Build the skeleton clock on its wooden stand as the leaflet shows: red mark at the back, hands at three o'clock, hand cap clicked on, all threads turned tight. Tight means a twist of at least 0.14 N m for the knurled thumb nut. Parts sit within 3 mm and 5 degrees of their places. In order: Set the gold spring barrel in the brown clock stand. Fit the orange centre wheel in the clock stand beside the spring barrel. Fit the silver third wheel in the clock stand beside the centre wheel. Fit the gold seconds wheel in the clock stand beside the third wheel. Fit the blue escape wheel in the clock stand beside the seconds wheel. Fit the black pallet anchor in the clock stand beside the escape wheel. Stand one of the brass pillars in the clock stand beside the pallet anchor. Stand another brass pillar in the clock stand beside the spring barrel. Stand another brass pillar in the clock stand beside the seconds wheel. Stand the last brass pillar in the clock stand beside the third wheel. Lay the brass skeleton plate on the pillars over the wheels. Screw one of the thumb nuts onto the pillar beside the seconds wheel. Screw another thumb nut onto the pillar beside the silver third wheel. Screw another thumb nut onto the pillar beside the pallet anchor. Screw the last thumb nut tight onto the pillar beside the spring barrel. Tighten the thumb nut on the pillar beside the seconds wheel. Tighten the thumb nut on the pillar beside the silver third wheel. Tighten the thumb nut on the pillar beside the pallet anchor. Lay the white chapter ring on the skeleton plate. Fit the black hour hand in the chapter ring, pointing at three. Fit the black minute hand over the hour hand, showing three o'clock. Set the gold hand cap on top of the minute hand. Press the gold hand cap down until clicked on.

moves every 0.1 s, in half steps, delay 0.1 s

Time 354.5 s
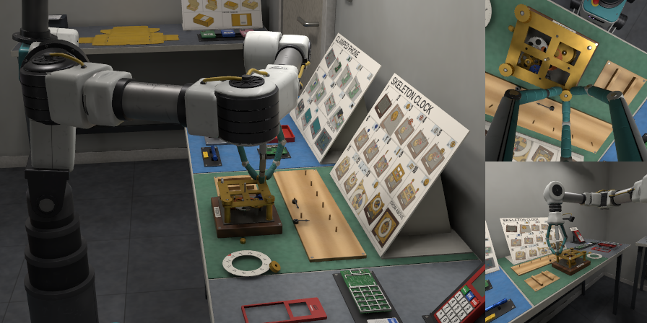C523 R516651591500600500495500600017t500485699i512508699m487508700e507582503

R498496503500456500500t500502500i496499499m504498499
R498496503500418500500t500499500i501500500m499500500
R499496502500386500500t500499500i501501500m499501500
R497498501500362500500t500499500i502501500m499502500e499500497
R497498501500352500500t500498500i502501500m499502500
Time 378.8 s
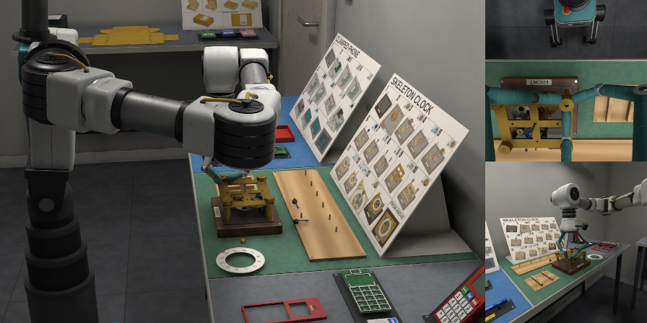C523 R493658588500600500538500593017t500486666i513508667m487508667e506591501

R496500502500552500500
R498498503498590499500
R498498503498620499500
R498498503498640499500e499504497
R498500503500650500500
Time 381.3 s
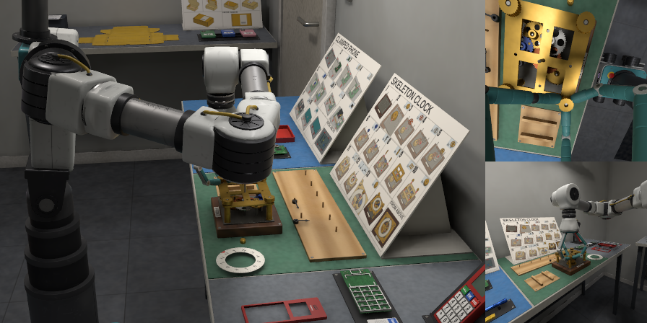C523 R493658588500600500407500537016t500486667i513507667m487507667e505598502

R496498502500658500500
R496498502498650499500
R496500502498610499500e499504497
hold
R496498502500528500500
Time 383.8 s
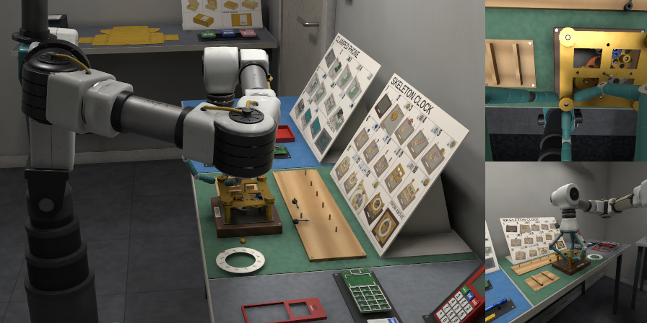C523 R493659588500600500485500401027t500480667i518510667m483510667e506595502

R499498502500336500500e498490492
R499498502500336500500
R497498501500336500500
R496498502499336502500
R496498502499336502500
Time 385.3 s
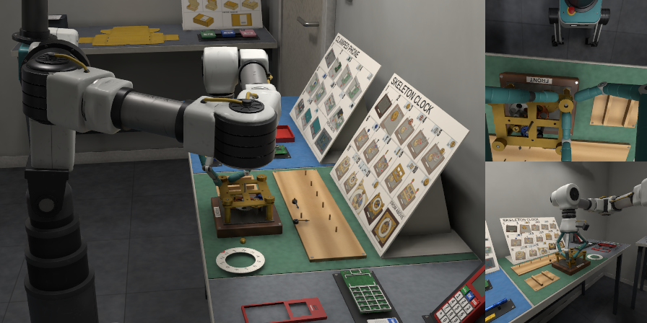C523 R493659588500600499522500598027t500480667i518510667m483510667e506591502

hold
hold
hold
R496498502500504500500t500502500i498499500m502498500
R496498502500512500500t500504500i496498500m504497500
R496498502500530500500t500504500
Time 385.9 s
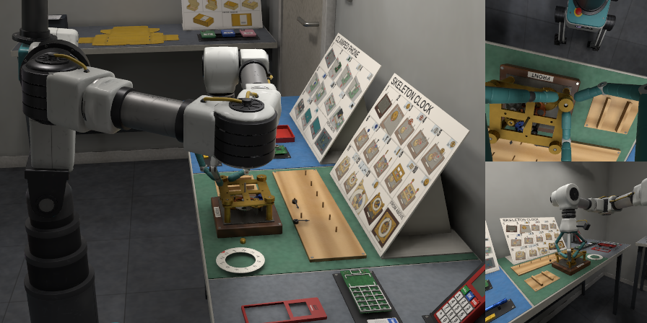C523 R493659588500600500518501598025t500481667i517510667m484510667e506591502

R499498502500554500500t500504500i496497500m504498500
R499498502500590500500t500499500i496497500m500500499
R497498501498622499500t500501499i499499499m502498498
R497498501498644499500t500504498i496499497m504496497
R497498501499656497500t500506497i493497496m508495496e497502493
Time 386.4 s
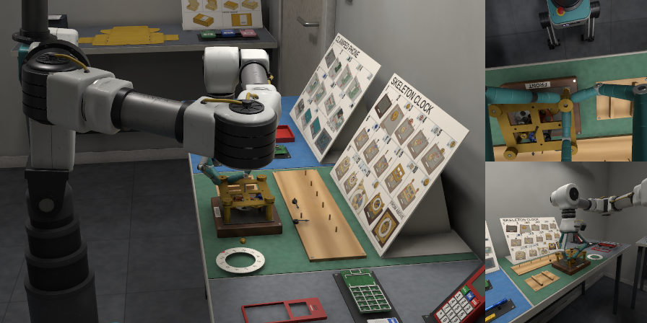C523 R493659589500600499563501578019t500484667i513507668m486509667e506592502

R497498501501660498500t500506497i493497496
R497498501501662498500
R497498501500662500500
R497498501500662500500
R497498501500662500500e496504495
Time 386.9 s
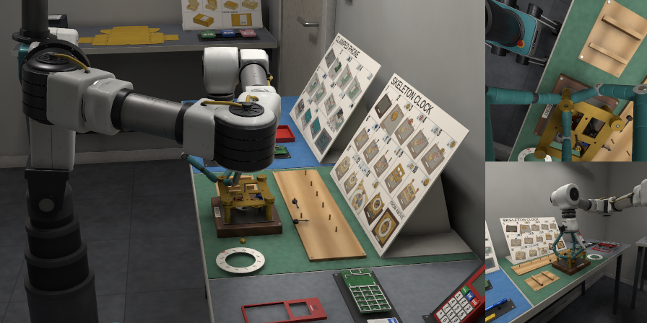C523 R493659588500600500599500483017t500485666i513506667m488508667e506593502

R497498501501662498500
R497496501501662498500
R496496502499660497500
R496498502500660500500
R496498502500662500500e498506496
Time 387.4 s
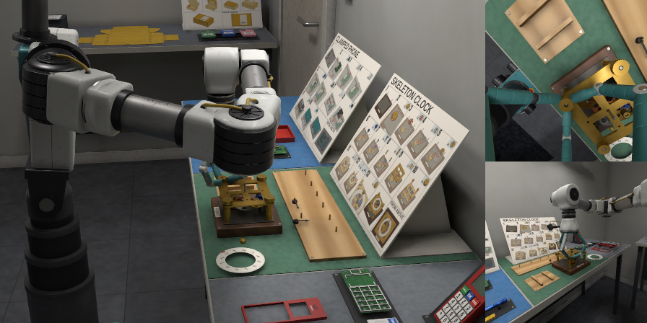C523 R493659588500600500533500405017t500485666i513506667m488508667e506595502

R497498501500662500500
R497496501498662499500
R496498502498662499500
R496498502498662499500
R496498502499662497500
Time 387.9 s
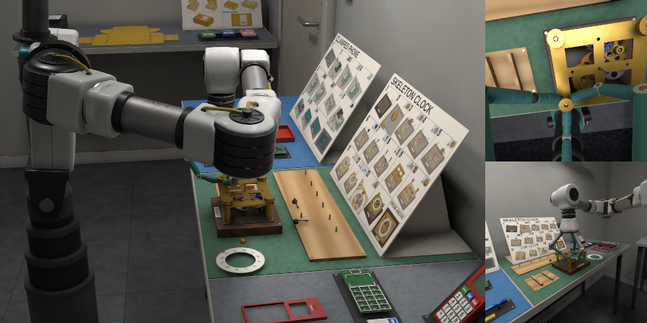C523 R493659588499600500433499426017t500485666i513506667m488508667e506596502

R496496502499662497500e496506495
R496498502499662497500
R496498502501662498500
R496498502501662498500
R496496502500662500500e498506496
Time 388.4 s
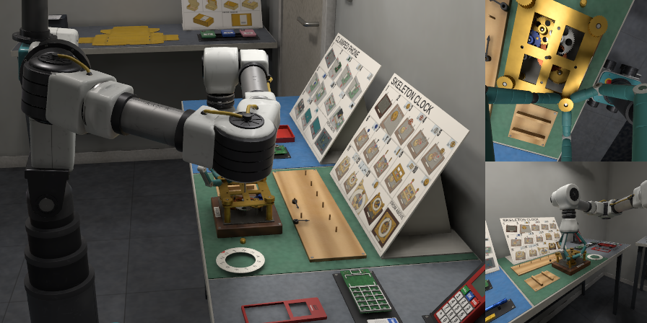C523 R493659588500600500403500524017t500485666i513506667m488508667e505598502

R496496502500660500500
R496496502500654500500
R497496501498614499500
R497498501498568499500
hold
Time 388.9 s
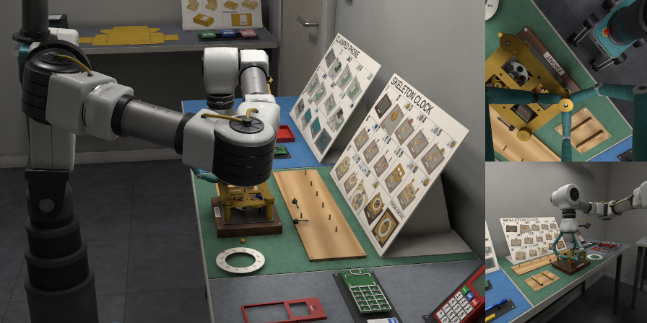C523 R493659588500600500464500593017t500485666i513506667m487508667e505599502

Rt500504498i495499498
Rt500503499i496500499m505497497
hold
R498496503500498500500t500502499i497499499m504497498
R498496503500480500500t500501499i499499499m501499499
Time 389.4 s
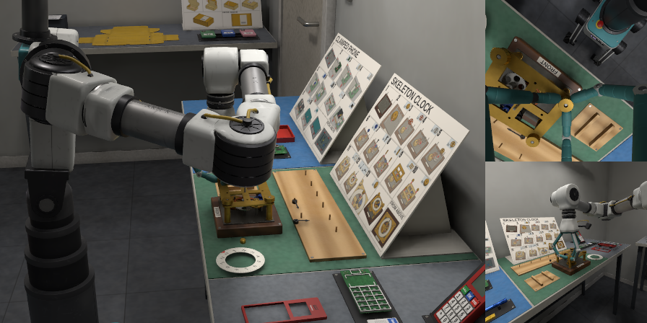C523 R493659588500600499471501596017t500485667i513507667m487508667e505599503

R498498503500458500500t500499500i500500499m499500500
R497498501500418500500i501501500m499501500
R497498501500382500500t500498500i502501500m499501500
R497498501500356500500t500498500i502501500m498502500
R499498502500344500500t500497500i503501500e498486489
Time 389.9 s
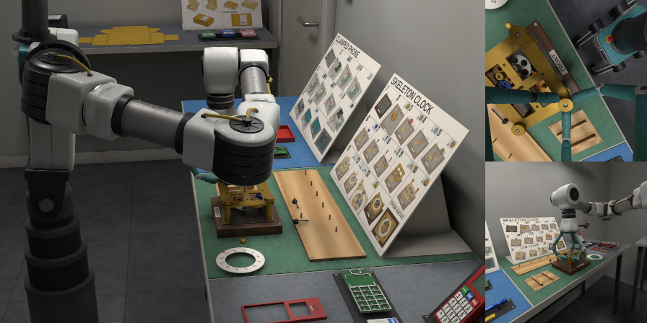C523 R493659588500600500426500567022t500482667i515508667m485509667e505599502

R499498502500340500500i502502500m498501500
R499498502500338500500
R499498502500336500500i501501500m499500500
R496498502500336500500
R496498502500336500500
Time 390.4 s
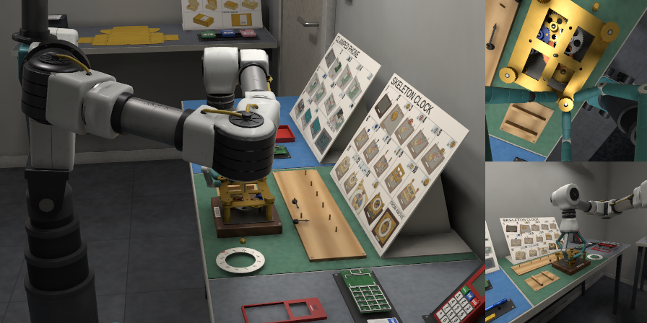C523 R493659588500600500406500467027t500480667i517510667m483510667e506597502

R496498502500336500500e498490492
R499498502500336500500
R499498502500336500500
R499496502500336500500
R497498501500336500500
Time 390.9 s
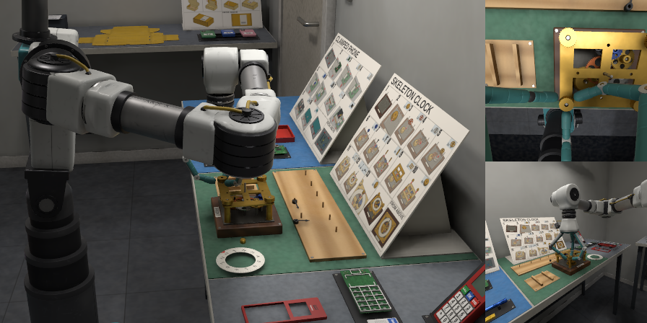C523 R493659589500600500485500401027t500480667i518510667m483510667e506595502

R497498501500338500500
R497498501499338502500e499490494
R499498502499336502500
R498498503500336500500
R498498503500336500500
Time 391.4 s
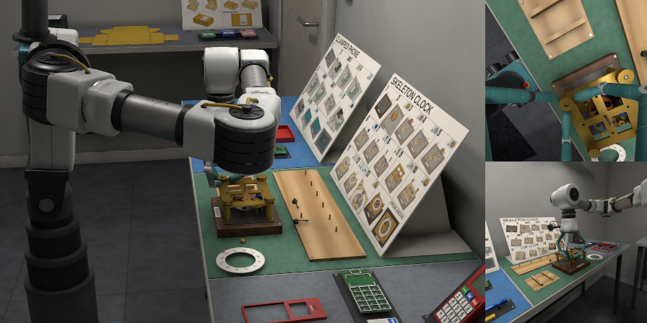C523 R493659588500600499581500441027t500480667i518510667m483510667e506594502

R497498501500336500500
R497498501500336500500e497492493
R497498501500336500500
R499498502500336500500
R497498501499338502500
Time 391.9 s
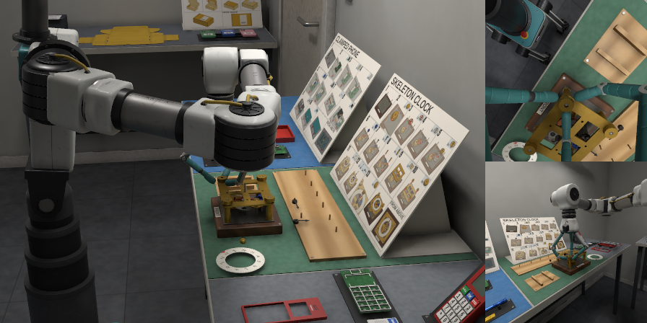C523 R493659588500600500590500544027t500480667i518510667m483510667e506592502

R499498502499338502500
R498498503499344502500e499492494
R498498503500384500500
hold
hold
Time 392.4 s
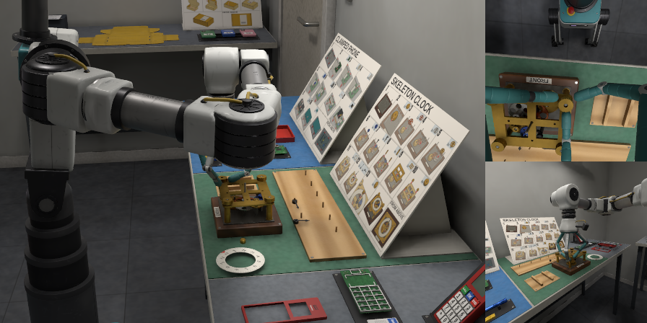C523 R493659589500600500522500598027t500480667i518510667m483510667e506591502

hold
R497498501500496500500
hold
hold
hold
R499498502500504500500t500502500i498499500m502498500
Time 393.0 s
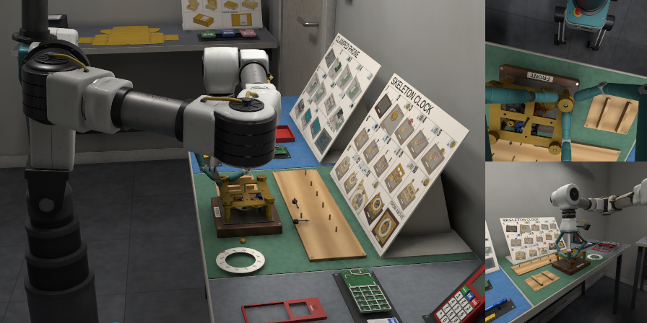C523 R493659588500600500517500598027t500480667i518510667m483510667e506591502

R499498502498512499500t500504500i496498500m504497500
R499498502498530499500i496498500
R499498502498554499500t500504500i496498500m504498500
R497498501500590500500t500501500i496498500m500501500
R497498501501622498500i498499499m502499499
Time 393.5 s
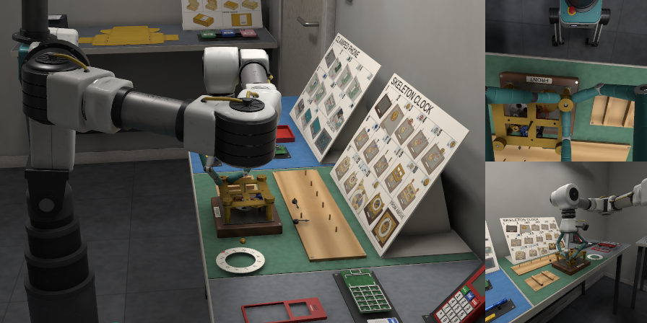C523 R493659588500600499541501591019t500484667i514507668m486509668e506591502

R497498501501644498500t500503498i496498497m505496497
R499498502501656498500t500504497i495498496m506495496e496504495
R497498501500660500500i494498497m506495497
R496498502500662500500t500504498m505495497
R496496502500662500500t500505498i493498497m506494497
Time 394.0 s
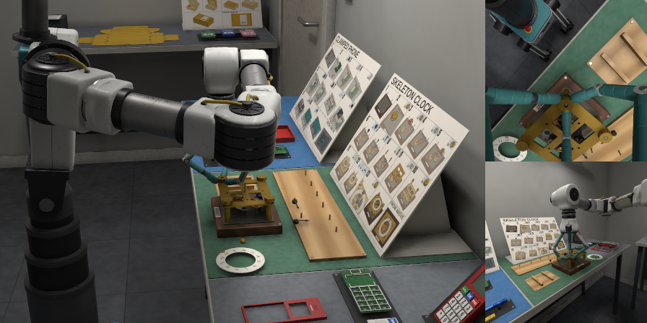C523 R493659588500600500599500515017t500485666i513507667m487508667e506593502

R496496502500662500500m506494496
R497496501500660500500e496504492
R497496501498660499500
R497496501499662497500t500504498
R496496502499662497500
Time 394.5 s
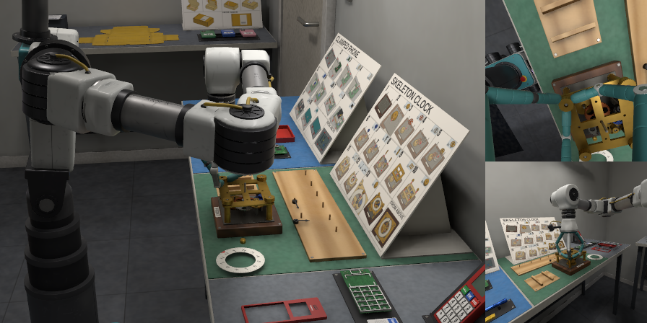C523 R493659588499600499561500421017t500485666i513507667m487508667e506594502

R496498502501662498500
R496498502501662498500
R496498502500662500500e497504493
R496496502498662499500
R496496502498662499500
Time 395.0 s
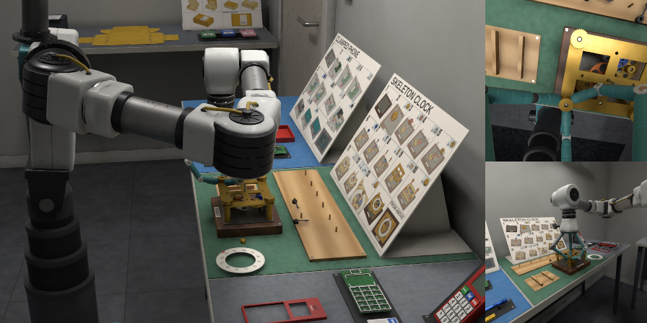C523 R493659588499600500459500409017t500485666i513507667m488508667e506595502

R496496502498662499500
R496496502498662499500
R496496502499662497500
R496496502499662497500
R496496502501662498500e495506497
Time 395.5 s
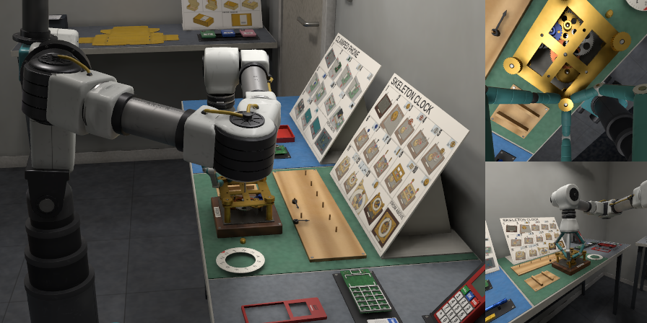C523 R493659588500600500400500493017t500485667i513507667m488507667e506597502

R498496503500660500500
R499496502500660500500
R499496502500662500500
R499496502498654499500
R497496501498614499500
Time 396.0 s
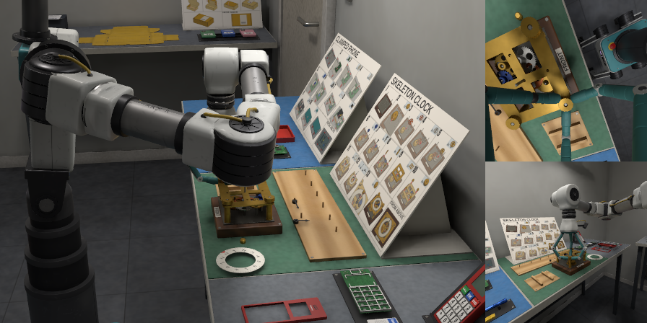C523 R493659588500600500445500583017t500485667i513507667m487507667e505599502

R497496501498568499500
hold
hold
hold
hold
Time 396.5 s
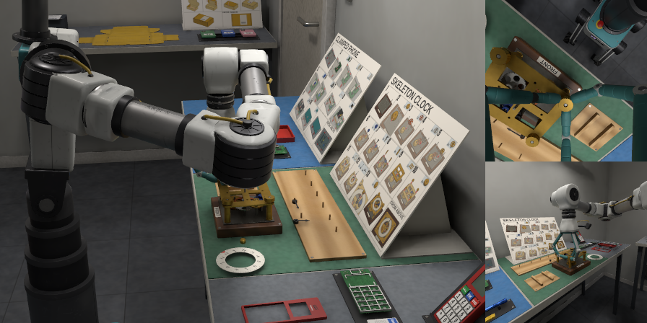C523 R493659588500600499472501596017t500485667i513507667m487507667e505600503

R497496501500482500500t500504498i495499497m504496497e497492491
R497496501500456500500t500501499i498499499m502499499
R499496502500416500500t500499500i501500500m500501500
R498498503500382500500t500498500i501500500m500501500
R498498503500356500500t500498500i502500500m499501500
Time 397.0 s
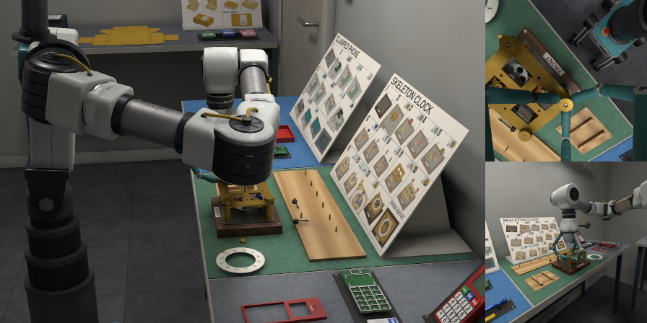C523 R493659588500600499441501581020t500483667i514508667m486508668e505598502

R496498502500344500500t500498500i502501500m498501500
R497498501500338500500t500497500i503501500m497501500e498488489
R497498501499338502500t500498500
R499498502499336502500i502501500m499501500
R499498502500336500500i501501500m499501500
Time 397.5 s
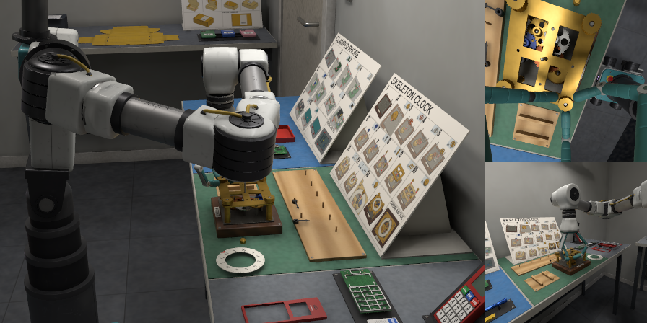C523 R493659588500600499401500488026t500480667i517509667m483510668e506597502

R499498502500336500500
R497498501500336500500t500500501
R497498501500336500500e497488493
R498498503500336500500
R499496502500338500500
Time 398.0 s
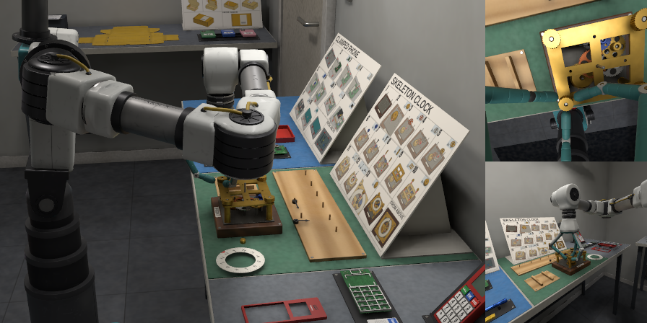C523 R493659588500600500464500407028t500480668i518510668m482510668e506595502

R497498501499338502500
R497498501499338502500
R496498502499336502500
R498498503500336500500e498492492
R498498503500336500500
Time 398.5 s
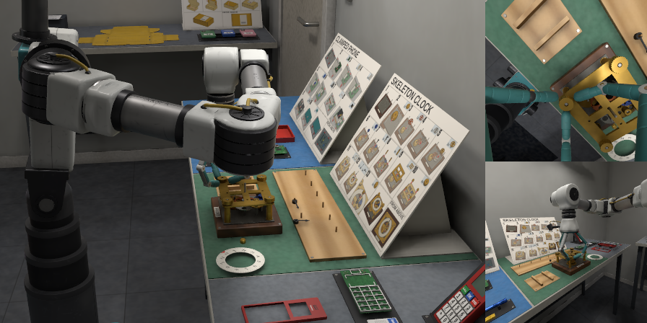C523 R493659588500600499566500425028t500480668i518510668m482510668e506594502

R499498502500336500500
R497498501499336502500
R497498501499336502500
R497498501499336502500
R499498502500336500500e497490493
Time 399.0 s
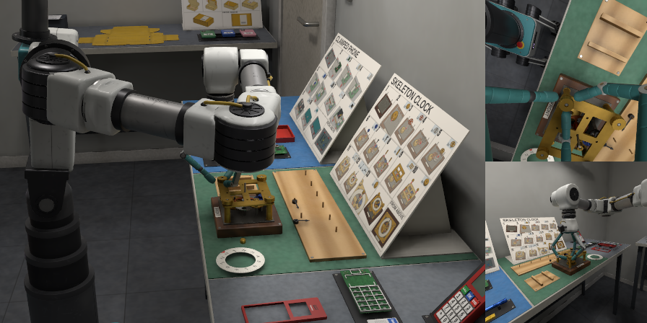C523 R493659588500600499597500523028t500480668i518510668m482510668e506593502

R499498502500336500500
R497498501500336500500
R496498502499344502500
R496498502499386502500
R498498503500432500500
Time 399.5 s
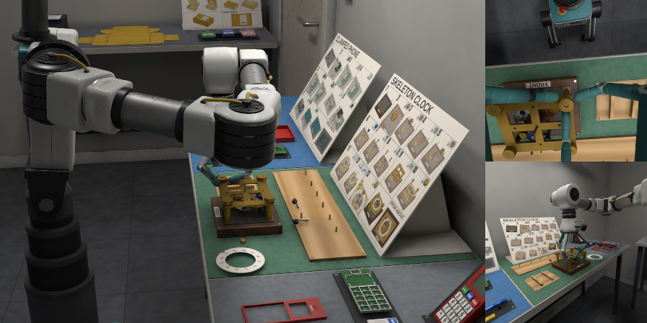C523 R493659588500600499530501595028t500480668i518510668m482510668e506591502

hold
hold
hold
hold
R497498501500504500500t500503500i497499500m503499500
R497498501500512500500t500505500i496498500m505497500
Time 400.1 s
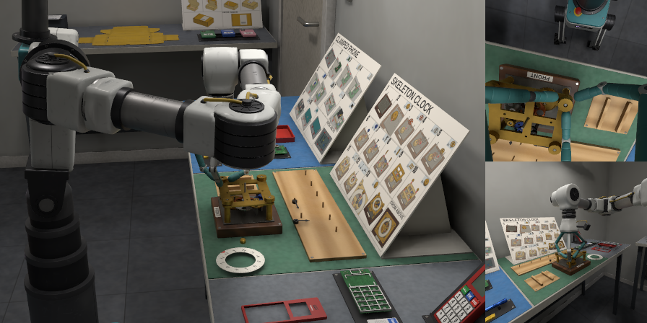C523 R493659589500600500517500598028t500480668i518510668m482510668e506591502

R497498501500530500500t500505500i496498500
R499498502500554500500t500505500i496497500m504497500
R499498502500590500500t500501499i499500500m501499499e498500496
R499498502500622500500t500503498i497498498m504497498
R498498503500644500500t500505496i495497496m506496496
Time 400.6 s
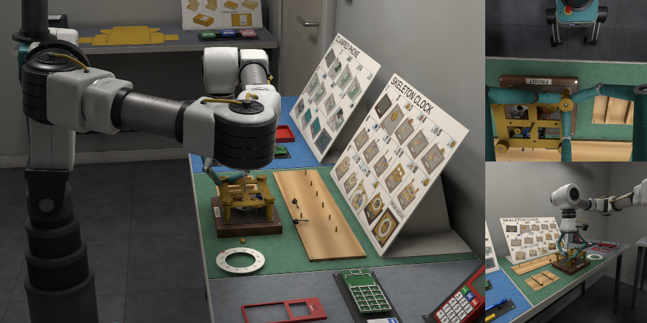C523 R493659588500600500548500588019t500484668i514508668m486509668e506592502

R497498501498656499500t500505497
R496496502498660499500t500505497i494498497
R496496502498662499500t500506497i494497497m506495496e498504496
R496496502500662500500i493497497
R497496501501662498500m507494496
